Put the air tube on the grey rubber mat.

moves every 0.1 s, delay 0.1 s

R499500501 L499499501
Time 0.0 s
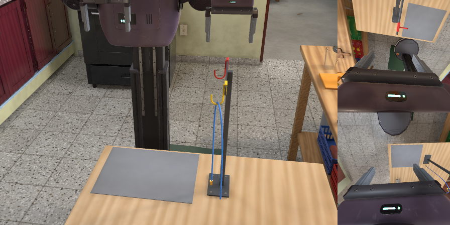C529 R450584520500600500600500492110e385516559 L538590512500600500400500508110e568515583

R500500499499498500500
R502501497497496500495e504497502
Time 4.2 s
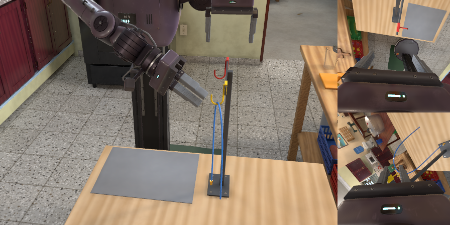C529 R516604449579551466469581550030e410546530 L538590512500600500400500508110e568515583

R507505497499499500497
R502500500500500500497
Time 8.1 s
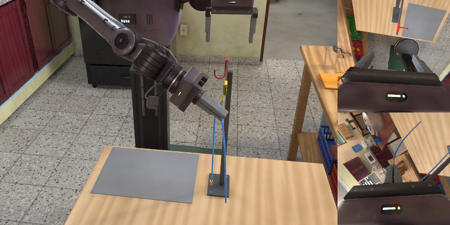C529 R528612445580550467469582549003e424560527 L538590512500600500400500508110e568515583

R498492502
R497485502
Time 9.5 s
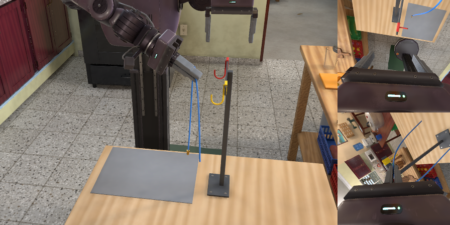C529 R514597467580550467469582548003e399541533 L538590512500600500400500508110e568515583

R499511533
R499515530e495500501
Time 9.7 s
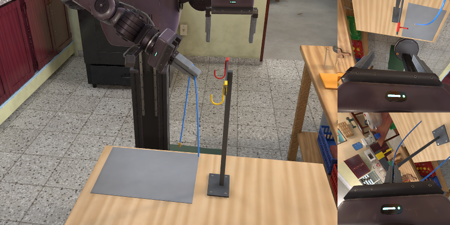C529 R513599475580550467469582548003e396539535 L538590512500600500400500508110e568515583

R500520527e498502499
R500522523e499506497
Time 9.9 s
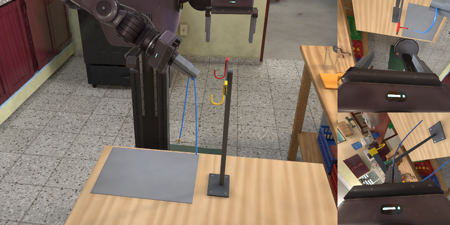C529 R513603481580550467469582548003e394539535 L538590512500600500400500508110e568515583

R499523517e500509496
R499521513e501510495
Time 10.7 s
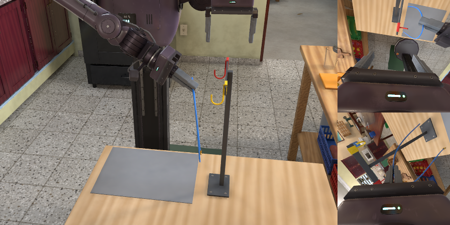C529 R513616489580550467469582549003e394544533 L538590512500600500400500508110e568515583

hold
hold
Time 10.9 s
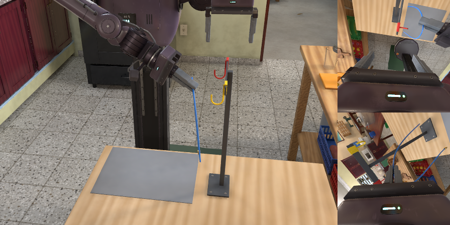C529 R513616489580550467469582549003e394544533 L538590512500600500400500508110e568515583

hold
hold
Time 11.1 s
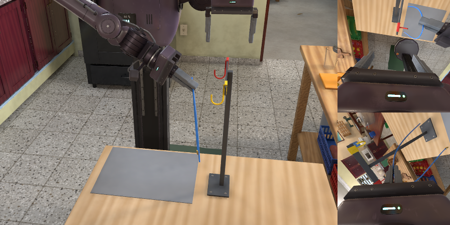C529 R513616489580550467469582549003e394544533 L538590512500600500400500508110e568515583

hold
hold
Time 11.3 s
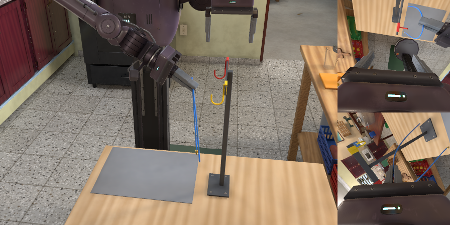C529 R513616489580550467469582549003e394544533 L538590512500600500400500508110e568515583

hold
hold
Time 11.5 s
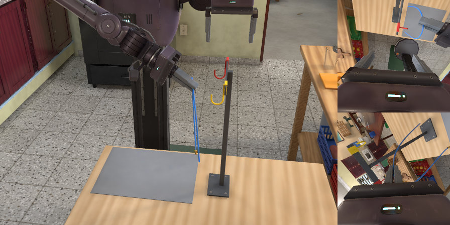C529 R513616489580550467469582549003e394544533 L538590512500600500400500508110e568515583

hold
R496507502500499500500
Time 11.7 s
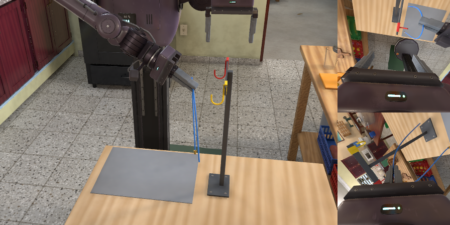C529 R513616489580550467469582549003e394544533 L538590512500600500400500508110e568515583

R492515503
R488523504499498501500
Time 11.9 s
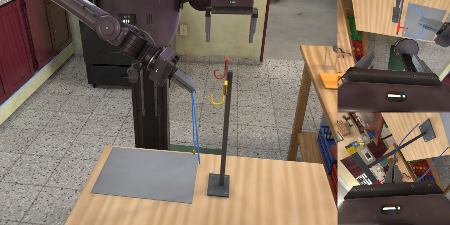C529 R512618489580550468468582548003e394544533 L538590512500600500400500508110e568515583

R485529504499497501500
R482536504499496502500e489527494
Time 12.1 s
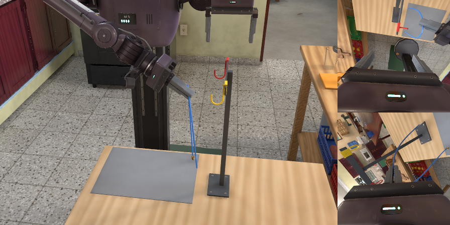C529 R510623489580551469467582547003e393547532 L538590512500600500400500508110e568515583

R478540503499496502500e483535495
R474539500499495503500e481535498
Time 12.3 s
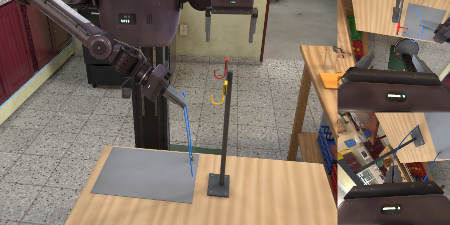C529 R506632490580552471464581546003e390552531 L538590512500600500400500508110e568515583

R470535496499494503500e479532502
R465529492499493504500e476528506
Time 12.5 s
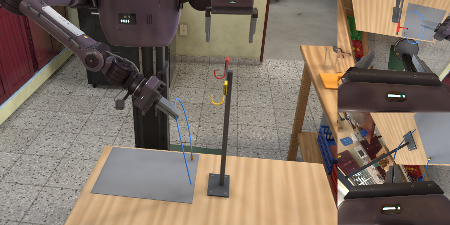C529 R500641489580554474460581543003e386560530 L538590512500600500400500508110e568515583

R461526490498493504500e477522508
R459523489498493504500e482515508
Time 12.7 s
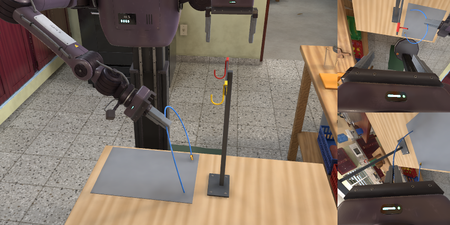C529 R492647487580556477456580540003e380566531 L538590512500600500400500508110e568515583

R458523490499493504500e484514508
R460524492499493503500e487514507 Le499499497
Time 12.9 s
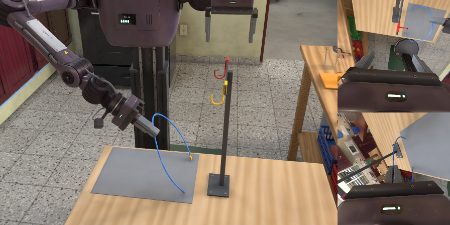C529 R483653484579558481451579536003e376569533 L538590512500600500400500508110e568515583

R462528496499494503500e490516506
R466532501499495503500e491520506
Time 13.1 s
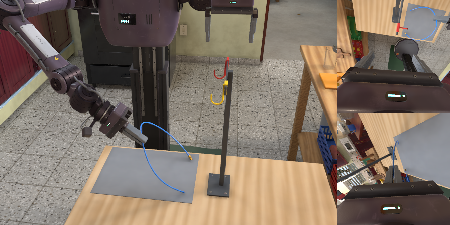C529 R474658482579559485447578533003e372572535 L537590512500600500400500508110e568515583

R468534504499495503500e492523506
R469535505498494503500e495520505
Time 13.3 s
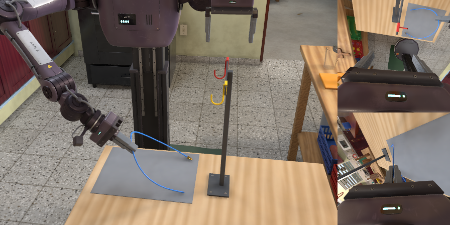C529 R467666482578561487444577531003e370576537 L537590512500600500400500508110e568515583

R470535506498495503500e498519503
R473532506499496503500e499518503
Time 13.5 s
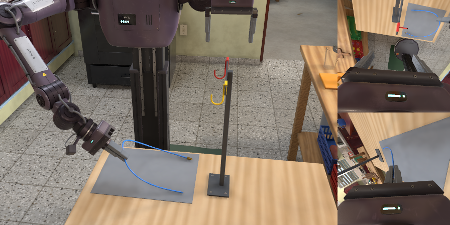C529 R460674483577563490441577527003e368581538 L537590512500600500400500508110e568515583

R476528505499496503500e500516503
R482521504499497502500e502511501
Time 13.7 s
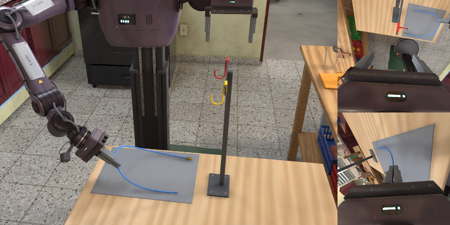C529 R454681484576564492439575525003e367585539 L537590512500600500400500508110e568515583

R488514503500498501500
R494507503
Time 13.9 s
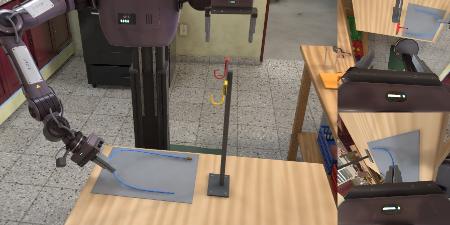C529 R451685485576565493438575523003e367587540 L537590512500600500400500508110e568515583

hold
R499499501
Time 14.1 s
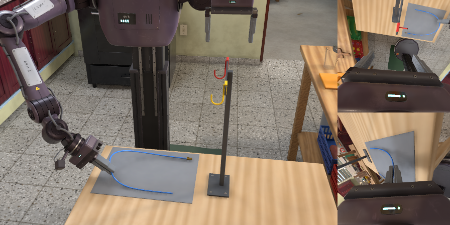C529 R450686485576565494437575523003e368588540 L537590512500600500400500508110e569515583

hold
hold
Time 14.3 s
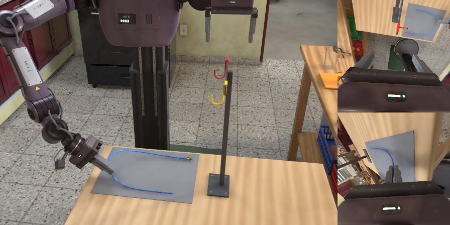C529 R450686485576565494437575523003e368588540 L537590512500600500400500508110e569515583

hold
R500499500
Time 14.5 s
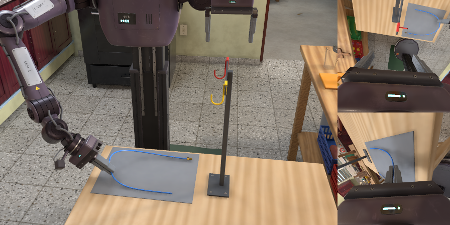C529 R450686485576565494437575523003e368588540 L537590512500600500400500508110e569515583

R501499500
hold
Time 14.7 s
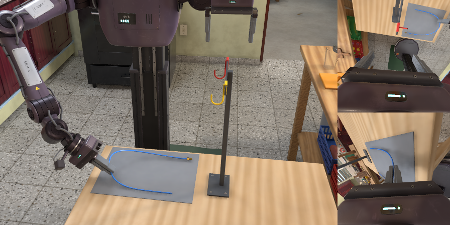C529 R450686484576565494437575523003e368588540 L537590512500600500400500508110e569515583

hold
hold
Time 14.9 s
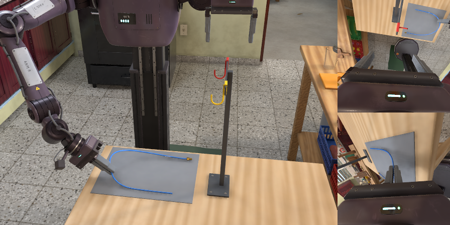C529 R450686484575565494437575523003e368588540 L537590512500600500400500508110e569515583

hold
R500500501500500500515
hold
R500499501
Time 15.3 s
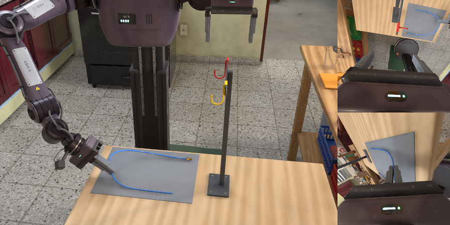C529 R450686484575565494437575523003e368588540 L537590512500600500400500508110e569515583

hold
hold
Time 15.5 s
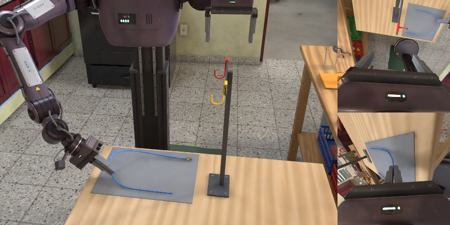C529 R450686484575565494437575523003e368588540 L537590512500600500400500508110e569515583

hold
hold
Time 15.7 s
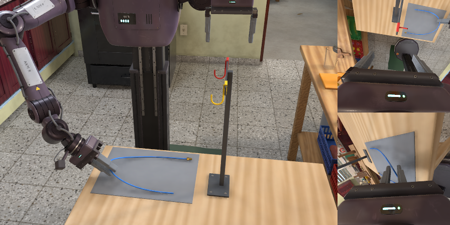C529 R450686485575565494437575523018e368588540 L537590512500600500400500508110e569515583

hold
R497496502500500500508
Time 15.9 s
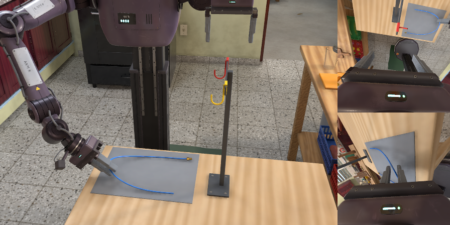C529 R450686484575565494437575523018e368588540 L537590512500600500400500508110e569515583

R491491502
R485483502499500500528
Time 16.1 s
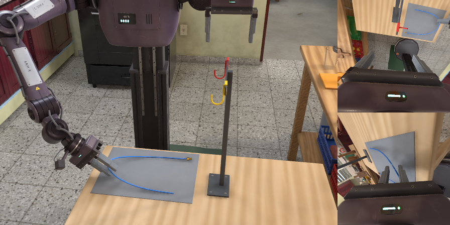C529 R450686485575565494437575523026e368587540 L537590512500600500400500508110e569515583

R481474503e482489512
R479467503500500500540
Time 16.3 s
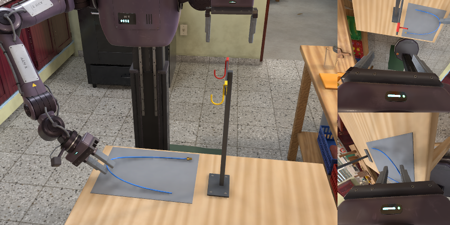C529 R447682485575565494437575522040e365585541 L537590512500600500400500508110e569515583

R481463503500500500538
R485465503500500500540
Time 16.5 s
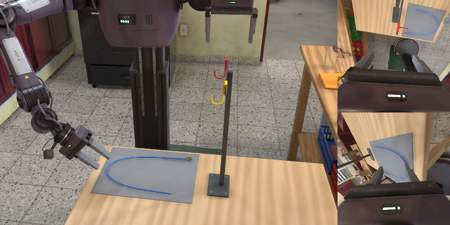C529 R442676485575565493437575522068e360581545 L537590512500600500400500508110e568515583

R489474503501500500528
R494484502
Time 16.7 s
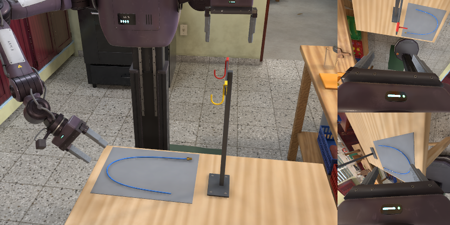C529 R439668486575565493437575522096e356577548 L537590512500600500400500508110e568515583

R498493501500499500500
hold
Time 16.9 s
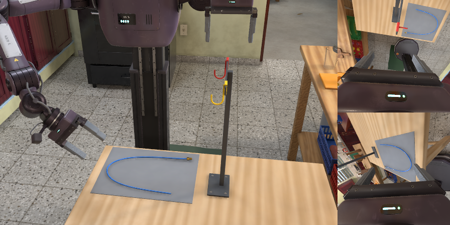C529 R437664486575566493437574523110e355575550 L537590512500600500400500508110e568515583

hold
hold
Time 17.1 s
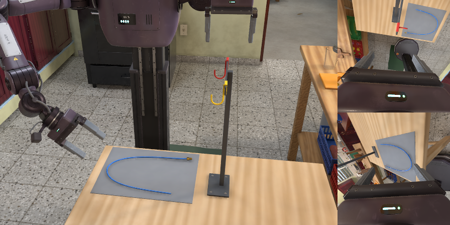C529 R437664486575566494437574522110e355575550 L537590512500600500400500508110e568515583

hold
R500499501
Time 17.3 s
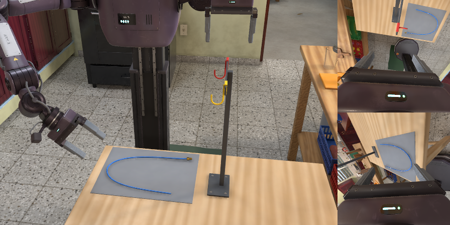C529 R437664486575566494437574522110e355575550 L537590512500600500400500508110e568515583

hold
hold
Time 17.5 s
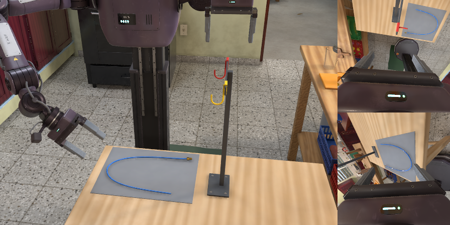C529 R437664486575565494437574522110e355575550 L537590512500600500400500508110e568515583

hold
hold
